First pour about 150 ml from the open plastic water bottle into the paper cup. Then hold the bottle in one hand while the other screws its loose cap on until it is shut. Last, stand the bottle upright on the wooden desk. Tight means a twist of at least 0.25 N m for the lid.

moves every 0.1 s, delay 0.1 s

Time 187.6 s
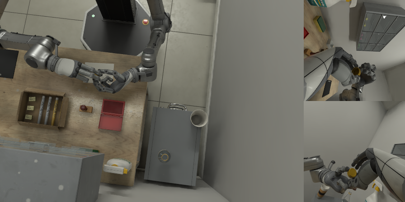C581 R444761315575562475555422472040t514522634i525579635m506578635r489544571e318775373 L447763314425438525547476585024t515470634i525431635m507431635r489453560e511830403

Rt502510500i500489500m500495500 Lt496483495
Rt500499500i500495500m500495500 Lt496483495
Rt500504499i500498499m500498499 Lt496483495
Rt501512497i499495498m500496498r500500498 Lt496483495
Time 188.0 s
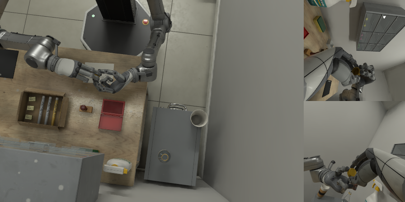C581 R444761315575562475555422472026t515528635i526570636m506569636r489544571e318775373 L447763314425438525547476585024t515470634i525431635m507431635r489453560e511830403

Rt502519494i499493497m500494497r500500497 Lt496483495
Rt502519494i499491497r500500497 Lt496483495
Rt502519495i498490498m500492498r500500497 Lt496483495
Rt502518495i498490497m500492497r500500497 Lt496483495
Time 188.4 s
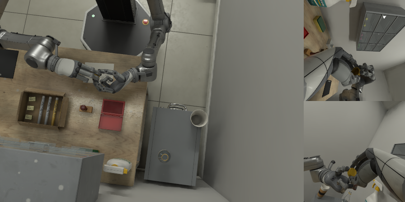C581 R444761315575562475555422472024t515530634i526570635m506569635r489544568e318775373 L447763315425438525547476585024t515470634i525431635m507431635r489453560e511830403

Rt502518495r500500497 Lt496483495
Rt502518495r500501497 Lt496483495
Rt502518495r500501497 Lt496484496
Rt502518495r500501497 Lt498492498i500504499m500504499
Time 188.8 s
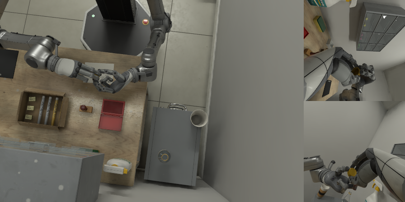C581 R444761315575562475555422472023t515529634i526570635m507568635r489544565e318775373 L447763315425438525547476585024t515470634i525431635m507431635r489453560e511830403

Rt502518495r500501497 Lt500501500i500499500m500500501
Rt502518495 Lm500499500
Rt502518495r500501499
Rt502518495r500501499 Lt500500499i500499500m500499499
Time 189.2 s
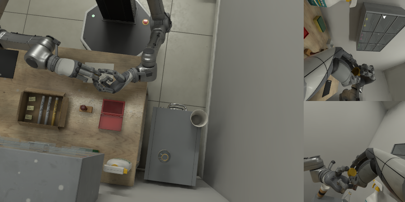C581 R444761315575562475555422472023t515529634i526570635m507568635r489546561e318775373 L447763314425438525547476585027t515473634i526429635m507429636r489453560e511830403

Rt502518495 Lt500501500i500498500m500498500
Rt502518495 Lt499505500i500494500m500494500r500501501
Rt502518495 Lt499507500i500492500m500491500r500502505
Rt502518495 Lt499505500r500503507
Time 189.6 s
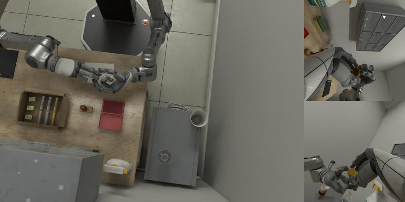C581 R444761315575562475555422472023t515529634i526570635m507568635r489546560e318775373 L447763314425438525547476585034t514476634i526425635m507425635r489454561e511830403

Rt502518495 Lr500503507
Rt502518495 Lr500501506
Rt502518495 Lt500499500m500501500
Rt502518495 L502501501t500502500i500496500m500497500
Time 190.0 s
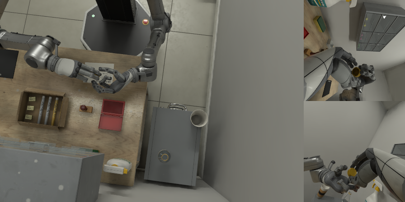C581 R444761315575562475555422472023t515529634i526570635m507568635r489546560e318775373 L447763314425438525547476585043t514479634i526420635m507420635r489457570e511830403

Rt502518495 L506504499t499506500i500493500m500494500r500500501
Rt502518495 L512509497t499509500i500490500m500490500
Rt502518495 L516512496t498511500i500490500m500490500
Rt502518495 L520514494498498498500t498511500i500490500m500489500
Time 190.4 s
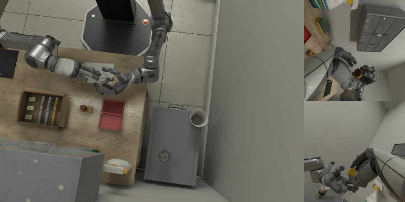C581 R444761315575562475555422472023t515529634i526570635m507568635r489546560e318775373 L450766313425438525547476585058t513486634i526412635m507412635r489457571e512830403

Rt502518495 L521515492497496495500t498511500i500490500m500489500
Rt502518495 L523516490496493492500t498511499i500489500m500489500
Rt502518495 L524516488495491490500t498511499i500490500m500490500
Rt502518495 L527517486494489488500t498510500i500493501m500490500
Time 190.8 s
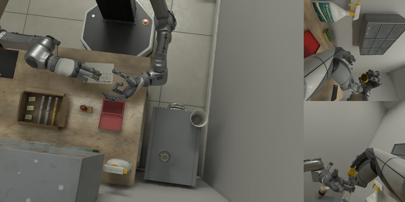C581 R444761315575562475555422472023t515529634i526570635m507568635r489546560e318775373 L459773309419446522539477589087t510500634i526398636m507397635r489457571e517829404

Rt502518495 L529519483494489487500t499508499i500493500m500491500
Rt502518495 L532521481494488486500i500495499
Rt502518495 L533522480495488486500m500498500
Rt502518495 L535523479496488486500
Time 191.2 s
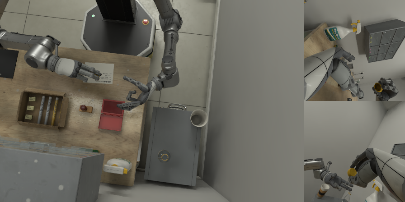C581 R444761315575562475555422472023t515529634i526570635m507568635r489546560e318775373 L471783301407464511519479596104t509510633i526390636m507387636r489457571e524827404

Rt502518495 L535524479496488486500e511494496
Rt502518495 L536525478497488485500e510494495
Rt502518495 L537526477497488485500
Rt502518495 L536526476498488485500
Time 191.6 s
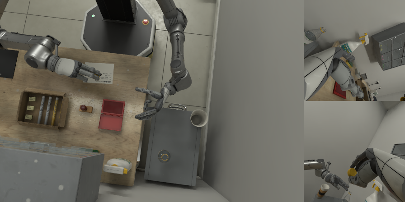C581 R444761315575562475555422472023t515529634i526570635m507568635r489546560e318775373 L487795290401485496499483599104t509510633i526390636m507387636r489457571e530824403

Rt502518495 L536527476499488485500
Rt502518495 L536527475500488484500
Rt502518495 L535527475500488484500
Rt502518495 L533527475501487485500
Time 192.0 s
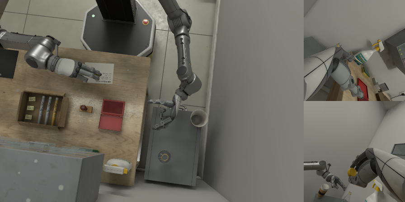C581 R444761315575562475555422472023t515529634i526570635m507568635r489546560e318775373 L502808278402507480479487597104t509510633i526390636m507387636r489457571e535821400

Rt502518495 L532528474502487485500
Rt502518495 L531528474502487484500
Rt502518495 L529527474502488484500
Rt502518495 L525526475503488485500
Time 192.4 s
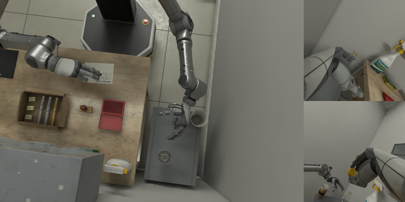C581 R444761315575562475555422472023t515529634i526570635m507568635r489546560e318775373 L517821266411528464461492592104t509510633i526390636m507387636r489457571e536818396

Rt502518495 L522525476504487486500
Rt502518495 L517524477504488487500
Rt502518495 L512522479504489488500
Rt502518495 L508520482504490490500
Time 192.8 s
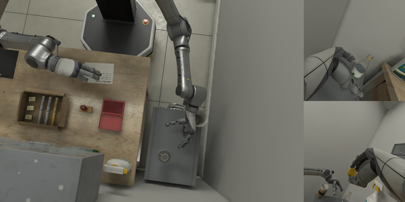C581 R444761315575562475555422472023t515529634i526570635m507568635r489546560e318775373 L527832256425546453446497584104t509510633i526390636m507387636r489457571e533817389

Rt502518495 L503518485503491491500
R499499502t502518495 L498517487503493493500
Rt502518495 L495516490502496495500
Rt502518495 L494511494501497498500
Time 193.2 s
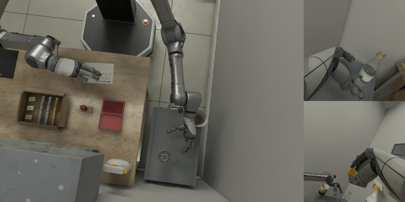C581 R444761315575562475555422472023t515529634i526570635m507568635r489546560e318775373 L529841249436556448437500578104t509510633i526390636m507387636r489457571e526817382

Rt502518495
Rt502518495
Rt502518495
Rt502518495
Rt502518495
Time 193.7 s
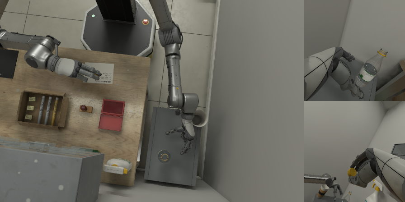C581 R444761315575562475555422472023t515529634i526570635m507568635r489546560e318775373 L528843248437557447435500576104t509510633i526390636m507387636r489457571e522817380

Rt502518495 L499498500
Rt502518495
Rt502518495
Rt502518495
Rt502518495
Rt502518495
Rt502518495
Rt502518495 Lr500500502
Rt502518495 Li499498499r499501517
Rt502518495 Lr498486545
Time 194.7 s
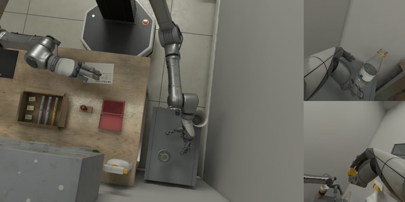C581 R444761315575562475555422472023t515529634i526570635m507568635r489546560e318775373 L528843248437557447435500576104t509510633i526390636m507387636r489457572e522817380

Rt502518495 Lr498453555
Rt502518495 Lm499500500r500438538
Rt502518495 Lr501448513
Rt502518495
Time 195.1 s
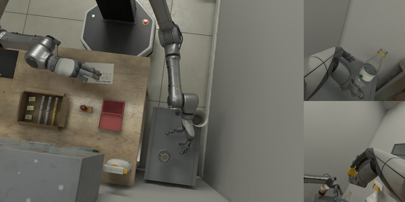C581 R444761315575562475555422472023t515529634i526570635m507568635r489546560e318775373 L528843248437557447435500576104t509510633i524392636m507387636r487415631e522817380

Rt502518495 Lr501489499
Rt502518495 L498499499t501494501i500497499m500502500r500501499
Rt502518495 L493501493t501492501i500501499m500506500r500507499
Rt502518495 L487504486t501493501i500504499m500509500r500510500
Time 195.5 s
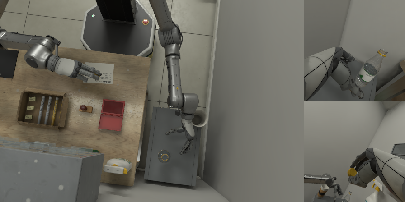C581 R444761315575562475555422472023t515529634i526570635m507568635r489546560e318775373 L528843247437557447435500576103t509509633i524392636m506388636r489389632e522817380

Rt502518495 L482508480t501495500i501506499m500504500r500504500
Rt502518495 L479509477t501496500m500504500r500503500
Rt502518495 L479509478500500499500i500500499m500504500r500501500
Rt502518495 L481507480t500498500i500499500m500501500
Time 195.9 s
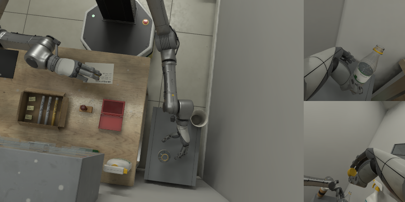C581 R444761315575562475555422472023t515529634i526570635m507568635r489546560e318775373 L521847239437557447436500577086t510500634i525399636m506395636r489398631e517814372

Rt502518495 L484506483t500493501i500503501m500501500
Rt502518495 L486505486t500500501i500501500m500501500
Rt502518495 L488504488t500502500
Rt502518495 L491503490
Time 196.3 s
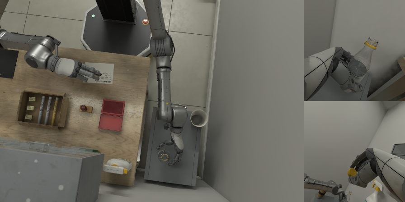C581 R444761315575562475555422472023t515529634i526570635m507568635r489546560e318775373 L514850231437557447436500577080t511495635i525401636m506398636r489399631e511809363

Rt502518495 L495501495
Rt502518495
Rt502518495 L499498501
Rt502518495 Lt500499500i500502500m500502500r500502500
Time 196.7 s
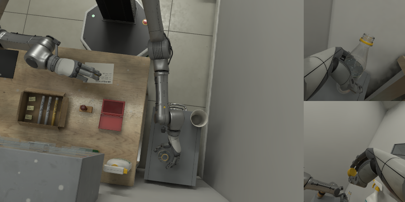C581 R444761315575562475555422472023t515529634i526570635m507568635r489546560e318775373 L512852228438558447436500577084t510499634i525399636m506398636r489399631e509806360

Rt502518495 Lt501496500i500505500m500505500r500506500
Rt502518495 Lt501492500i500508500m500508500r500509500
Rt502518495 Lt502490500i500510500m500510500r500510500
Rt502518495 L500498502t502490500i500510500m500511500r500510500
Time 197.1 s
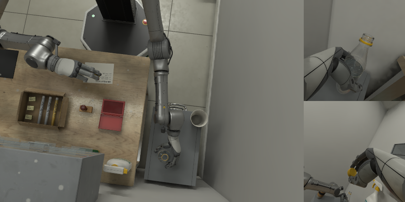C581 R444761315575562475555422472023t515529634i526570635m507568635r489546560e318775373 L511852228438558447436500577071t511493634i525406635m506405636r489406631e509806359

Rt502518495 Lt502490500i500511500m500511500r500510500
Rt502518495 Lt502490500i500511500m500511500r500511500
Rt502518495 Lt500501500i500511500m500511500r500499500
Rt502518495 Lt500501500i500504500m500501500r500501500
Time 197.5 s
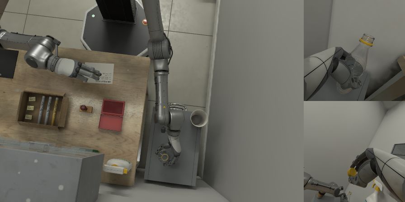C581 R444761315575562475555422472023t515529634i526570635m507568635r489546560e318775373 L512852228438558447436500577050t513485634i525420636m506417636r489415632e509806359

Rt502518495 Lt501488499i499503499m500502499r500502499
Rt502518495 Lt502474496i499507498m500504498r500503499
Rt502518495 Lt503468493i499513496m500508497r500505499
Rt502518495 L500497501t502472494i499514496m500509497
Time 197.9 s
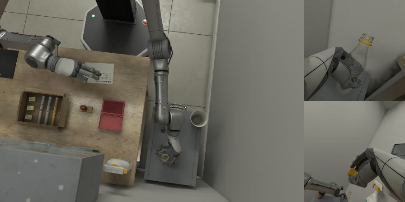C581 R444761315575562475555422472023t515529634i526570635m507568635r489546560e318775373 L511852228438558447436500577045t513481634i524423635m506417636r489414631e509806360

Rt502518495 L500492501t502472494i499516496m500513497r500506499
Rt502518495 L499486501t502473493
Rt502518495 L499482501t502473493r500506499
Rt502518495 L499482501t501473493i499510498r500506500
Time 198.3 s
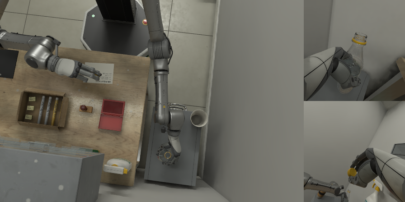C581 R444761315575562475555422472023t515529634i526570635m507568635r489546560e318775373 L511849228438558447436500576038t514479634i525429634m506420635r488415631e509807360

Rt502518495 L499488502t501473493
Rt502518495 L499494502t501473493
Rt502518495 Lt501473493r501507499
Rt502518495 Lt501473493
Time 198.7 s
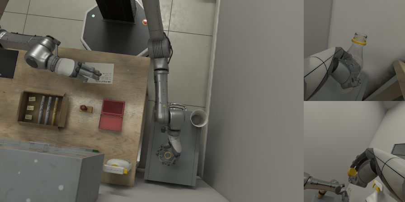C581 R444761315575562475555422472023t515529634i526570635m507568635r489546560e318775373 L511846228438558447436500576038t514479634i525429634m506420635r488415631e509807361

Rt502518495 L500496502t501473493
Rt502518495 L502492503t501472493
Rt502518495 L505487505500499498500t501472493
Rt502518495 L508483508501498497500t500472493
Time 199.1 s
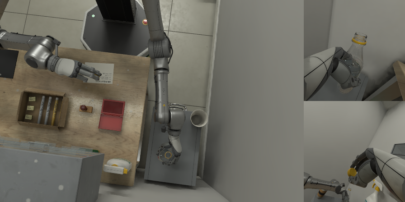C581 R444761315575562475555422472023t515529634i526570635m507568635r489546560e318775373 L512844229438558447435500576038t514479634i525429634m507420635r488416631e509808361

Rt502518495 L509481511501497497500t500472493
Rt502518495 L510479515501496496500t500472493
Rt502518495 L511477519501495494500t500472493
Rt502518495 L511474523502495493500t500472493
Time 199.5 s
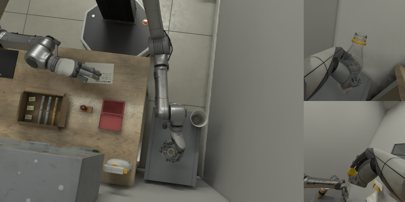C581 R444761315575562475555422472023t515529634i526570635m507568635r489546560e318775373 L517837234444562445432503573038t514479634i525429634m507421635r488416631e509812366

Rt502518495 L510473528503494493500t500472493
Rt502518495 L509472533503493493500t500472493
Rt502518495 L508472537503492491500t500472493
Rt502518495 L508473541504491490500t500472493
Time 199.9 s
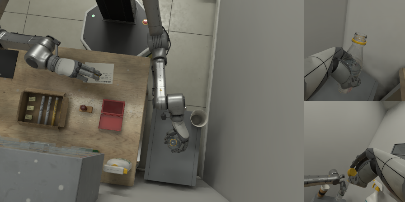C581 R444761315575562475555422472023t515529634i526570635m507568635r489546560e318775373 L522826246457569442425508566038t514479634i525429634m507421635r489416631e508818374

Rt502518495 L508476544505490490500t499472493e496512520
Rt502518495 L508479546506490491500t499472493e508511522
Rt502518495 L510484547506489491500t499472493e510509522
Rt502518495 L513489547507489490500t499472493
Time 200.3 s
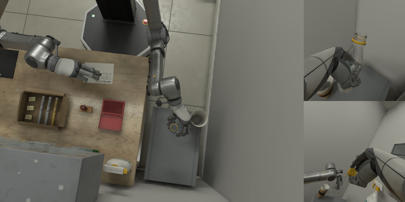C581 R444761315575562475555422472023t515529634i526570635m507568635r489546560e318775373 L527818264476578442417515554038t514479634i525429634m507421635r489416631e507824384

Rt502518495 L514495546508488491500t499472493
Rt502518495 L517502544508488491500t499472493e505507519
Rt502518495 L521508541508487492500t499472493i499509498e510506520
Rt502518495 L526514537508487492500t499472493
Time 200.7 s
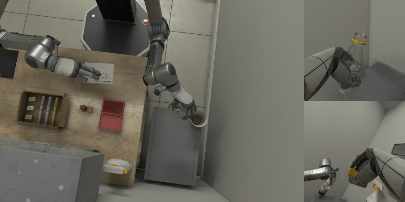C581 R443761315575562475555422472023t515529634i526570635m507568635r489546560e318775373 L535817283497585447411522541038t514479634i525429634m507421635r489416631e508827393

Rt502518495 L529518533508488493500t499472493
Rt502518495 L531523529508488494500t499472493
Rt502518495 L533525525507488495500t498472493
Rt502518495 L535528520507489495500t498472493
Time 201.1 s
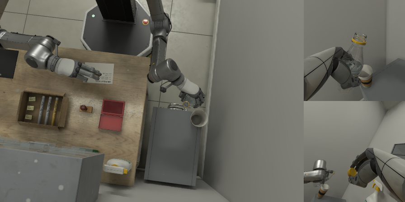C581 R444761315575562475555422472023t515529634i526570635m507568635r489546560e318775373 L549826296513589457407527527038t514479634i525429634m507421635r489416631e510830401

Rt502518495 L536528516506489496500t498472493r501507499e511499506
Rt502518495 L536529513506490496500t498472493e513498504
Rt502518495 L537530512505491497500t498472493
Rt502518495 L537530509505491497500t498472493
